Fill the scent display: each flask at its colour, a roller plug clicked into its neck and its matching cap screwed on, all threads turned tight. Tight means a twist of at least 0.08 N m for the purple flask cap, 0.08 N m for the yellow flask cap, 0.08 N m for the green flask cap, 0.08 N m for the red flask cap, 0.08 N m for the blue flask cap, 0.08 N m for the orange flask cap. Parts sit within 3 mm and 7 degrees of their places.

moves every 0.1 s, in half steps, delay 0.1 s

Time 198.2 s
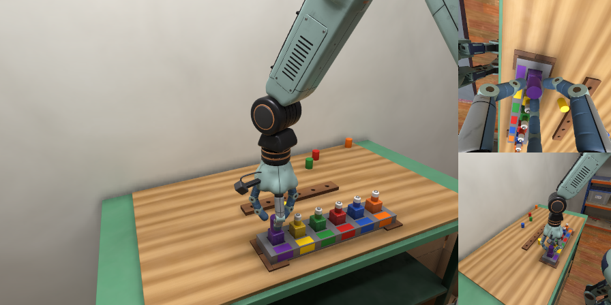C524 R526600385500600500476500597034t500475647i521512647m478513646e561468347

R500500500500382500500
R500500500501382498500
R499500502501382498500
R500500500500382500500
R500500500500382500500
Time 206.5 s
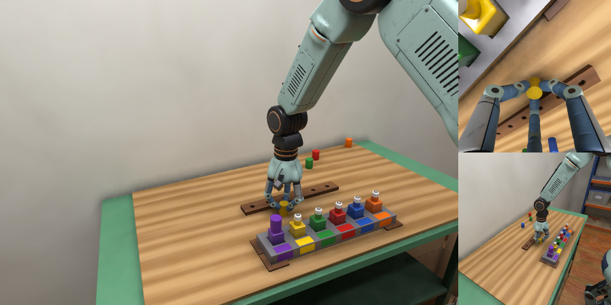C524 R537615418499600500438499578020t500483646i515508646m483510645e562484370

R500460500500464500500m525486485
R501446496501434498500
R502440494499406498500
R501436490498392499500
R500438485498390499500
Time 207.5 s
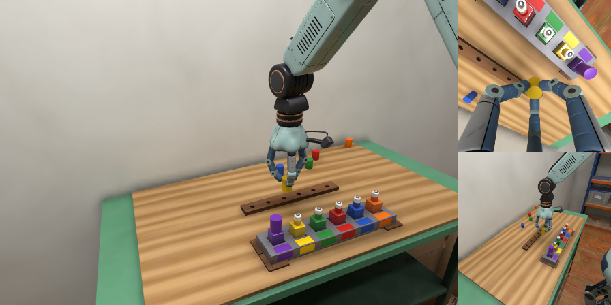C524 R538589408500600499424499435020t500483646i515508646m483510646e569468351

R505496437499388498500
R505502435501388498500
R506506439500394500500
R505514456498416499500
R504520474498440499500
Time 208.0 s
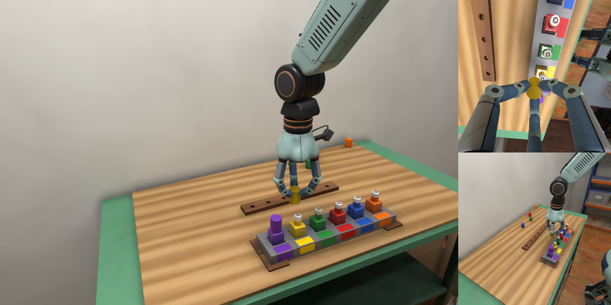C524 R540589392501600500514500401020t500483646i515508646m483510646e571463342

R501514490498468499500
hold
hold
R500500500
hold
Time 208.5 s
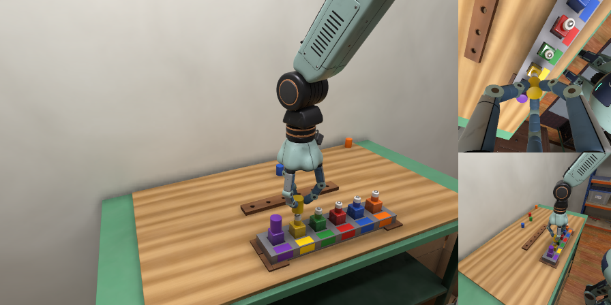C524 R540591389501600499534499406020t500483646i515508646m483510646e571463342

R501504502
R503508503
R501510502
R499510502
R500512500
R500512500
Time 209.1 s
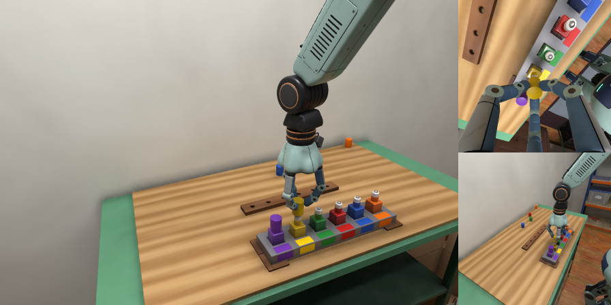C524 R540593390501600499534499406020t500483646i515508646m483510646e570464344

R500512500
R500510500
R500510500500508500500
R500512500502528501500
R500510500501550502500
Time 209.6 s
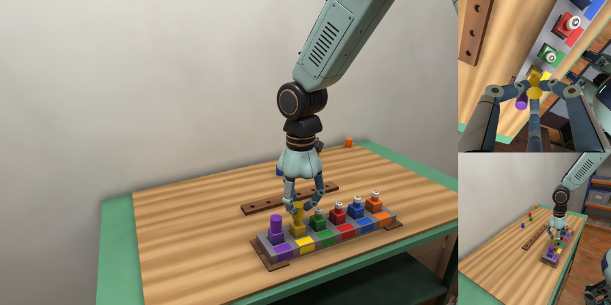C524 R540596390501600499529499404020t500483646i515508646m483510646e569465346

R501508498499574502500i475486484m524485484
R501508498500594500500
R501510496500608500500
R501512496499614502500
R501508498499616502500
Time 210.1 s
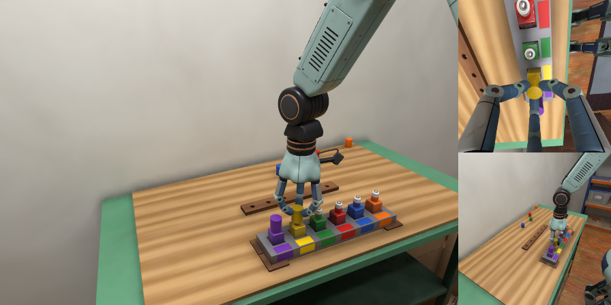C524 R540599389500600499450500413020t500483646i514508646m483509646e568466347

R499504498499618502500
R497504497499616502500
R496504499499616502500
R496504499498618501500
R496504499499618502500
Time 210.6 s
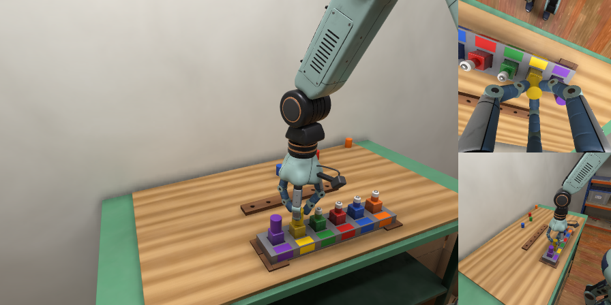C524 R540599389499600500400499505020t500483646i514508646m483509645e568466347

R496504499499618502500
R496504499499616502500
R496504501499618502500
R496504501499620502500
R498504501499618502500
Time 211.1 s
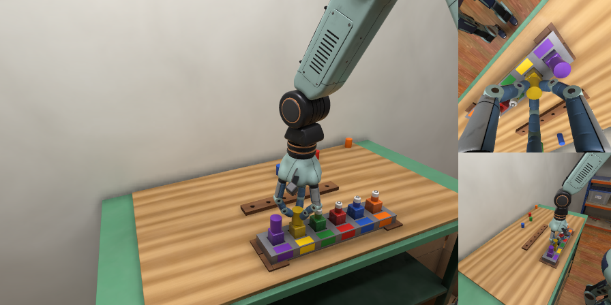C524 R539600389499600501460498592020t500483646i514508646m483509645e568466347

R498504501499616502500
R498504501499618502500
R498504501499618502500
R499504502499618502500
R499504502499618502500
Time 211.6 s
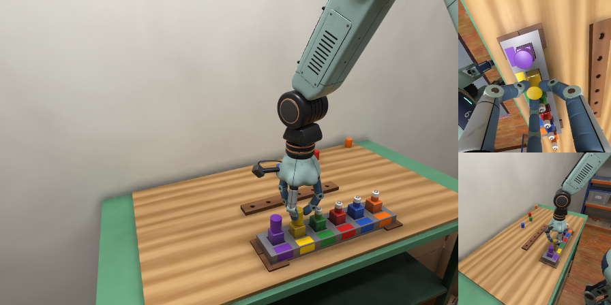C524 R539600390500600502563499577020t500483646i514508646m483509645e568466347

R499504502500618500500
R499504502500618500500
R502504501499618502500
R502504501499616502500
R502504501500618500500
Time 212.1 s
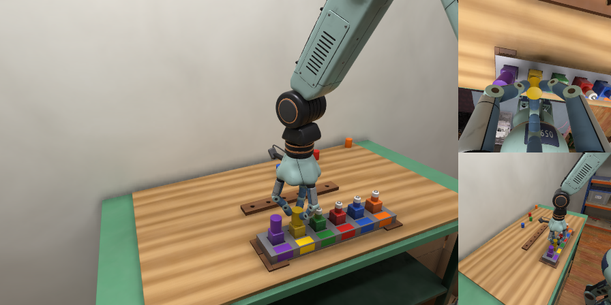C524 R540600390501600500598499478020t500483646i515508646m483509645e567467348

R500504500500596500500
R500504500500550500500
R500504500500514500500
hold
hold
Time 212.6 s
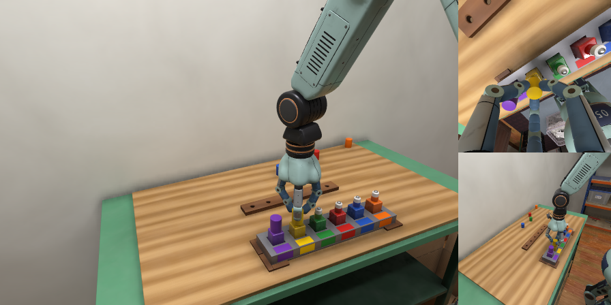C524 R540600390501600500571499430020t500483646i515508646m483509645e567467348

R498500499500494500500t500511495i486492493m514491493
R499498498500486500500t500501500i498499500m502499500
R499498498500462500500t500498500i501501500m499501500
R499498498499434502500t500496500i503502500m497502500
R499500498499410502500t500496499i503502499m497502499
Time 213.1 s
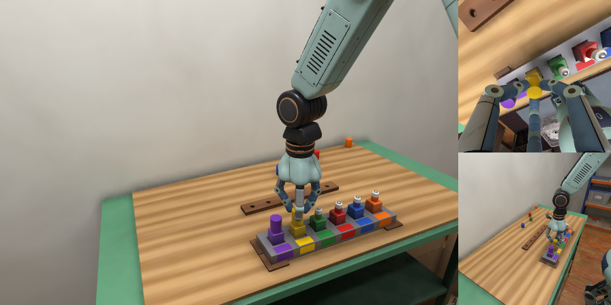C524 R540599390501600500584499446024t500480646i516510647m481510646e568466347

R500500500500394500500
R500500500500388500500m499500500
R500500500500388500500i501500500m501500500
R500500500500386500500
R500500500500386500500
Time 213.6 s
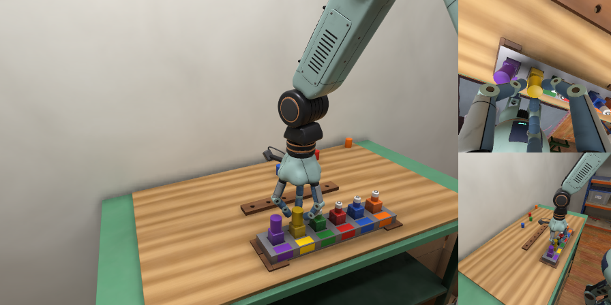C524 R540599390500600500591500541030t500477646i519511646m479512646e568466347

R500500500500386500500
R500500500501386498500t500499500i502501500m499500500
R500500500501386498500t500498501m499501501
R500500500500386500500i502501501m498501501
R502500501500386500500i502501501
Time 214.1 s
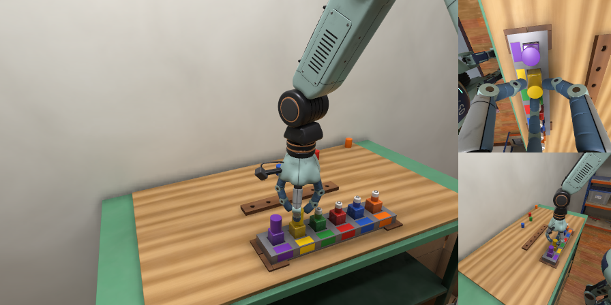C524 R540599390500600500507500600032t500476646i521512646m479512646e568466347

R500500500501386498500
R500500500501386498500
R500500500501386498500
R500500500500384500500
R500500500500386500500
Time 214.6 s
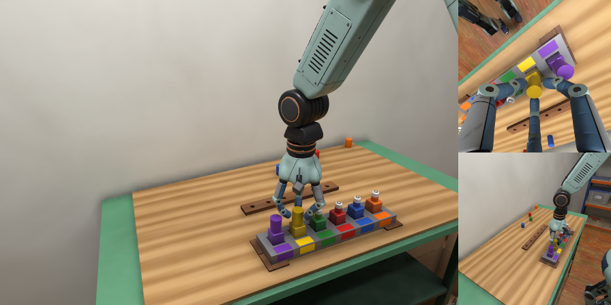C524 R540599390500600500416500554034t500475646i522512647m478512646e568466347

R500500500501386498500
R500500500501386498500
R500500500501386498500
R500500500500386500500
R500500500500386500500
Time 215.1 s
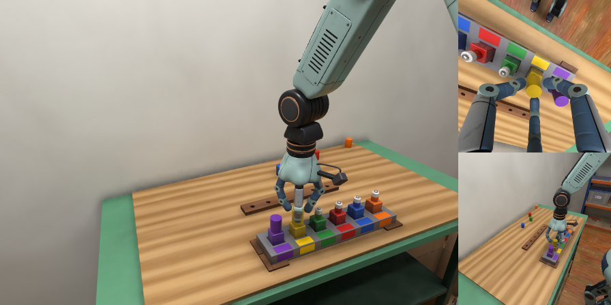C524 R540599390500600500412500452034t500475646i522512647m478512646e568466347

R500500500501386498500
R500500500501386498500
R500500500500386500500
R500500500500386500500
R500500500500394500500
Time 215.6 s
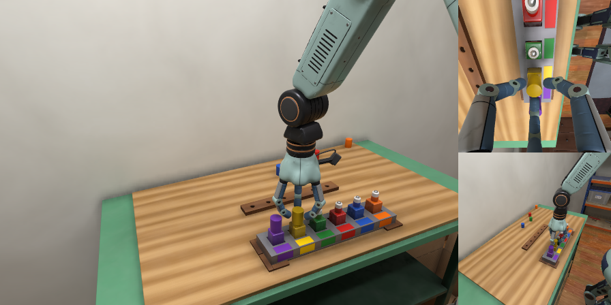C524 R540599390500600500500500400034t500475646i522512647m478512646e568466347

R500500500500434500500
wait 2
R500500500500500500500
hold
Rt500505500i495497500m504498500
R500502500502504501500
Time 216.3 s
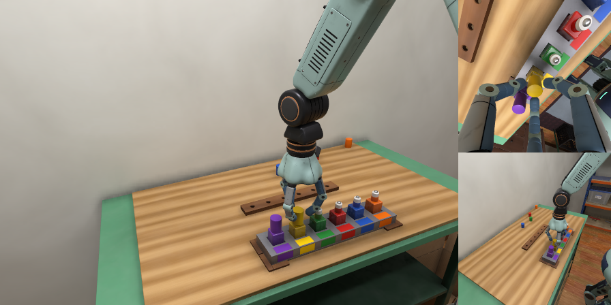C524 R540599390500600500539500408034t500475646i522512647m478512646e568466347

R502502501502510499500t500505500i495497500m504498500
R502500501501518498500t500505500i495497500m504498500
R500500500500526500500t500503500i495497500m504498500
R500500500499548502500t500499500i499500499m502499500
R500502500499570502500t500508496i488494494m509494495
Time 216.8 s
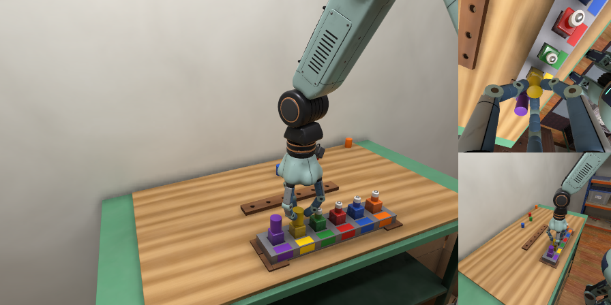C524 R540599390500600500523500403023t500481647i517509648m483510647e568466347

R500502500500592500500t500517492i479489487m518488489
R500502500500606500500t500523488i472485481m525485482
R500500500500612500500t500521489m525485483
R500500500499612502500i474485483
R498500499501612502500m524485484
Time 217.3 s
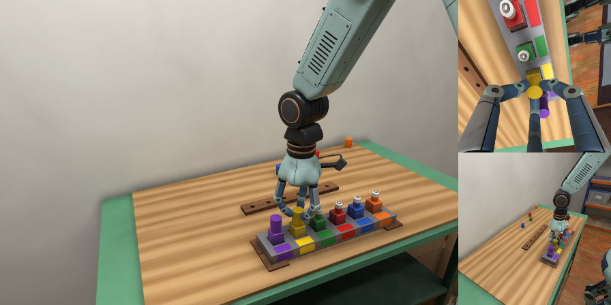C524 R540600390500600500436500423020t500482646i515509646m484509646e568466348

R500502500502612501500
R500500500499612502500
R498500501499612502500
R499500502499614502500
R500500500499612502500
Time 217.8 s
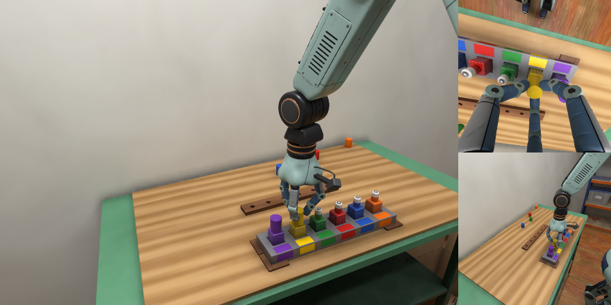C524 R540600390500600500401500517020t500482646i515509646m484509646e568467348

R500500500499612502500
R500500500501614502500
R500500500502612501500
R500500500499612502500
R499500502499612502500
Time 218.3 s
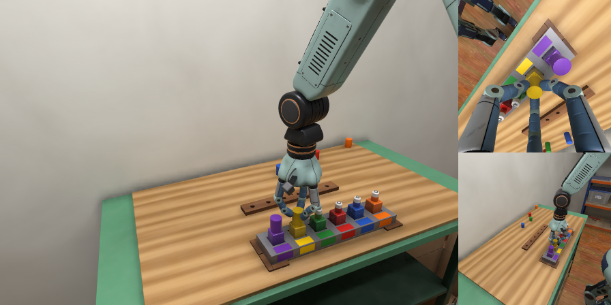C524 R540600390500600501466500594020t500482646i515509646m484509646e568467348

R499500502499612502500
R500500500502614501500
R500500500502614501500
R500500500499612502500
R500500500499612502500
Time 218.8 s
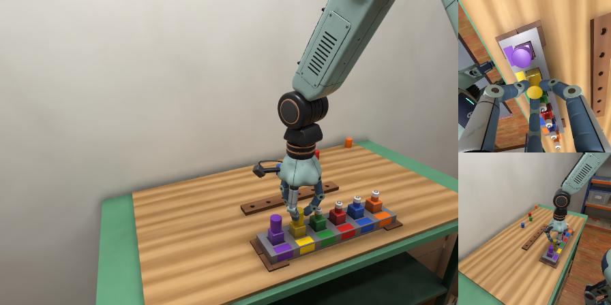C524 R540600390500600501565499576020t500482646i515509646m484509646e568467348

R500500500500612500500
R500500500502612501500
R500500500501614502500
R500500500499612502500
R500500500500612500500
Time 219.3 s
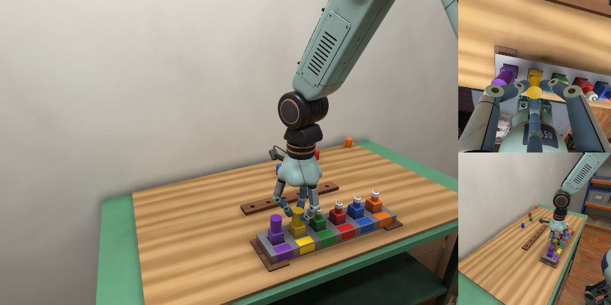C524 R540600390500600500598500480020t500482646i515509646m484509646e568467348

R500500500500604500500
R500500500500564500500
R500500500500524500500
Rt500518491i478486486m522487486
Rt500514493i482489490m517489490
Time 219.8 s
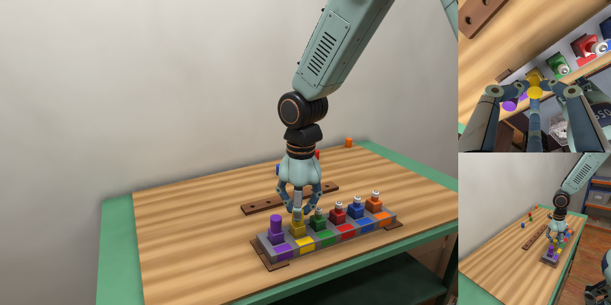C524 R540600390500600500569500427020t500482646i515509646m484509646e568467348

R500500500500498500500t500511495i486491493m513492493
R500500500500494500500t500504499i495497498m505497498
R500500500500486500500t500499500i501500500m499500500
R498498499500462500500t500497500i502501500m498501500
R499498498500436500500t500495499i504502499m496502499
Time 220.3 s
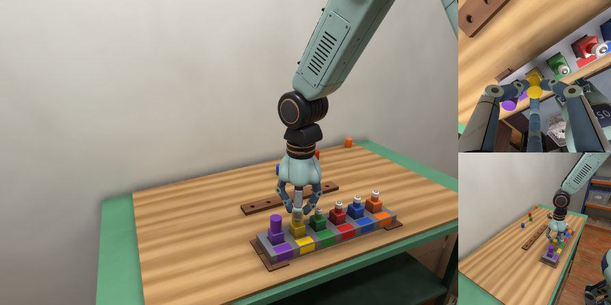C524 R540600390500600500575500434024t500480647i517510647m483510646e568467348

R500498500500412500500t500494500i506503500m495503500
R500500500500394500500t500496500
R500500500501388498500i503502500m498501501
R500500500501384498500
R500500500500386500500
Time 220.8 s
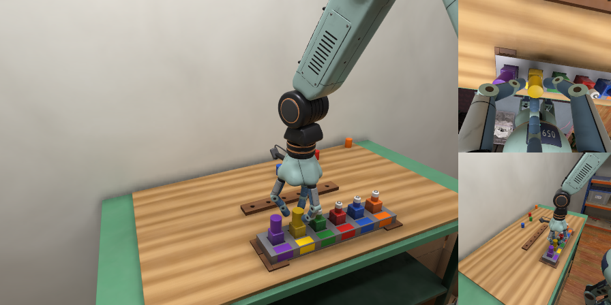C524 R540600390500600501598500519035t500475646i522513647m478513646e568466347

R500500500500386500500
R500500500501384498500
R500500500501384498500
R500500500499386498500
R500500500499386498500
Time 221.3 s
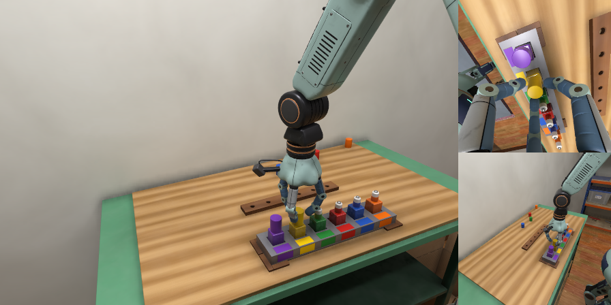C524 R540600390500600501530499596035t500475646i523513646m478512647e568466348

R500500500500386500500
R500500500500386500500
R500500500501386498500
R500500500501386498500
R500500500500384500500
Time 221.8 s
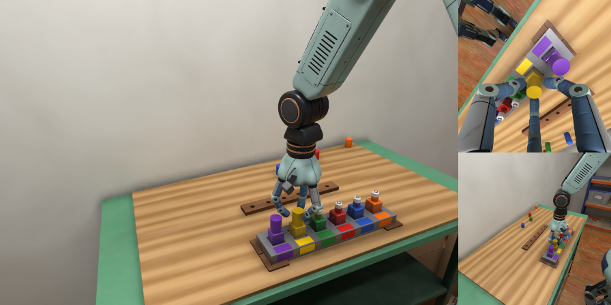C524 R540600390500600500430500572035t500475646i523513646m478512647e568466347

R500500500500384500500
R500500500501384498500
R500500500501386498500
R500500500501386498500
R500500500501386498500
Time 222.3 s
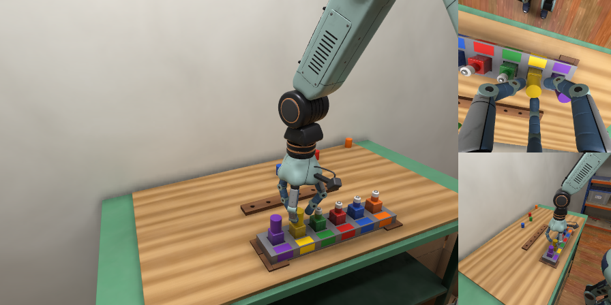C524 R540600390500600500404500473035t500475646i523513646m478512647e568466348

R500500500501384498500
R500500500501384498500
R500500500500386500500
R500500500500386500500
R500500500501384498500
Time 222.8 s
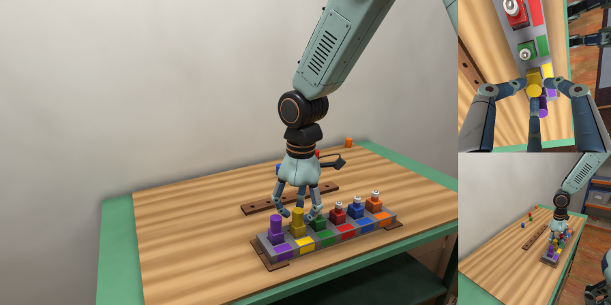C524 R540600390500600500478500402035t500475646i523513646m478512647e568466348

R500500500501392498500
R500500500500434500500
R500500500500476500500
hold
R500500500500500500500
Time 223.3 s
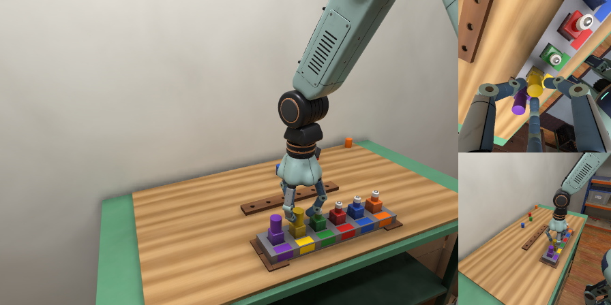C524 R540600390500600500540500408035t500475646i523513646m478512647e568466348

hold
Rt500505500i496498500m505498500
R501500502500504500500
R501500502500508500500i496498500m505498500
R500500500500518500500t500505500i496497500m505497500
R500502500500528500500i496497500m504497500
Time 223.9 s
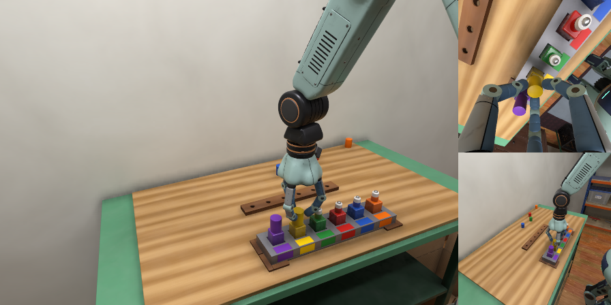C524 R540600390500600500533500406025t500480646i519511647m483510647e568467348

R500502500500548500500t500499500i498499500m502498500
R500502500500570500500t500507497i490495495m510494495
R500502500499590502500t500515492i480490488m519488487
R500502500499604502500t500522488i474486482m526485481
R500500500500612500500i475486484m525485483
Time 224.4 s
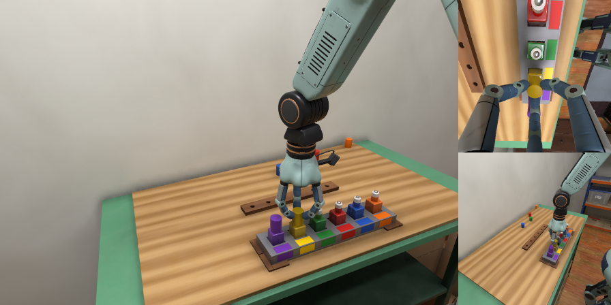C524 R540600390500600500465500406020t500482646i517509646m485509646e568467348

R500500500500614500500
R500500500500612500500t500519490
R500500500499614502500
R500500500499612502500
R500500500499612502500
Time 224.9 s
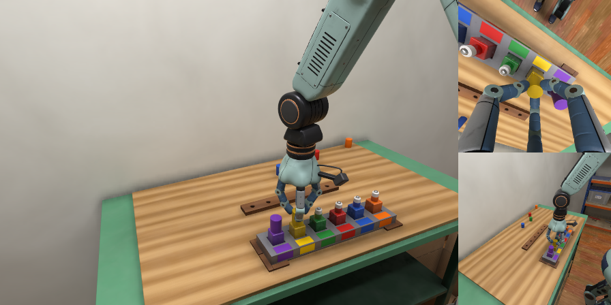C524 R540600390500600500401500485020t500482646i517509646m486509646e568467348

R500500500500612500500
R500500500500612500500
R500500500499612502500
R500500500499612502500
R500500500499612502500
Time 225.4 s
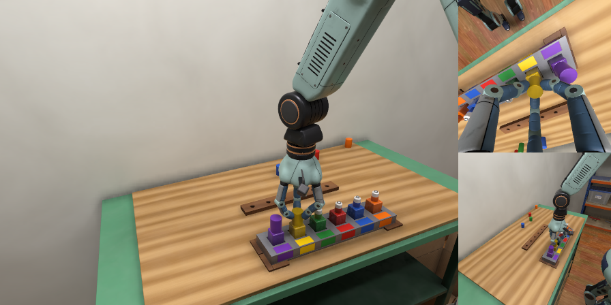C524 R540601390500600500438500578020t500482646i517509646m486509646e568467348

R498500499499612502500
R498500499499612502500
R500500500500612500500
R499500502500612500500
R499500502499614502500
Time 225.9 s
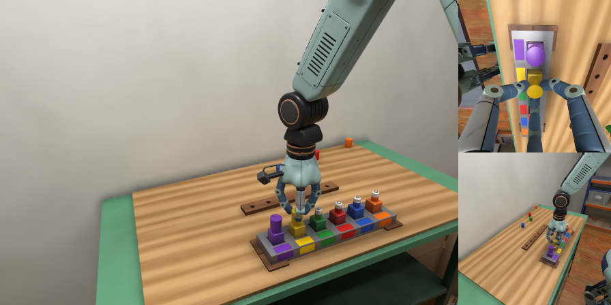C524 R540601390500600500537500593020t500482646i517509646m486509646e567467348

R500500500501614502500
R500500500502612501500
R498500499500612500500i475488484m524485484
R500500500499612502500
R500500500499612502500
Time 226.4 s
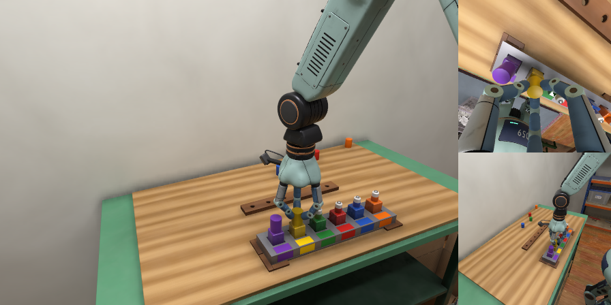C524 R540601390500600500599500514020t500482646i516509646m485509646e567467348

R500500500500614500500
R500500500500612500500
R500500500502604501500
R500500500502566501500
R500500500500524500500
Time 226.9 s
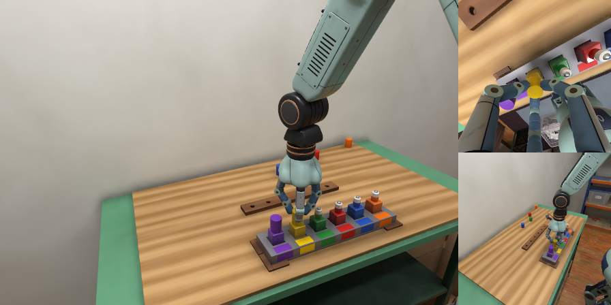C524 R540601390500600500572500430020t500482646i516510646m485509646e567467348

hold
hold
R499498502500494500500t500510495i487493493m513492493
R499498502500486500500t500501500i499500500m501500500
R501498502500464500500t500498500i502501500m498501500
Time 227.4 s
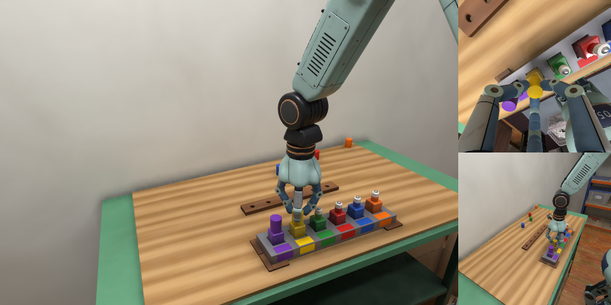C524 R540601390500600500573500432021t500482646i517510646m485509646e567467348

R502498501500440500500t500496500i503502500m497502500
R500498500500416500500t500496499i503501499m497502499
R500498500501400498500t500497500
R500500500501394498500t500499500i501500500m499501500
R500500500500394500500
